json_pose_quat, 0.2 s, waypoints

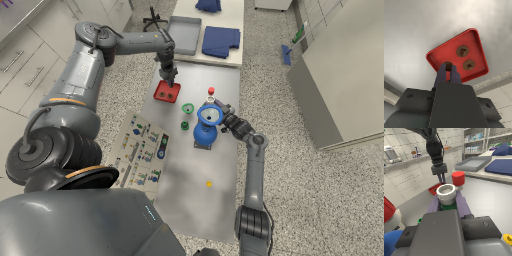R 516 273 923, 6 99 -14, 100 -6 0, 38. L 486 585 810, 0 1 -100, -100 9 0, 14. Base. Head 49 67. Camera 198 44 1508, 25 29 -92, 76 -65 0
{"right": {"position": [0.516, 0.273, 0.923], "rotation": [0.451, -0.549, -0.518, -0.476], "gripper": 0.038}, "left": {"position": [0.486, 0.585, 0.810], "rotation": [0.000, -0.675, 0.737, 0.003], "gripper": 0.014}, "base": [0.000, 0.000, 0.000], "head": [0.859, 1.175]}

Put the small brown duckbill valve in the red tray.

{"right": {"rotation": [0.449, -0.551, -0.516, -0.478], "gripper": 0.000}, "left": {"position": [0.489, 0.583, 0.787], "gripper": 0.000}, "head": [0.857, 1.175]}
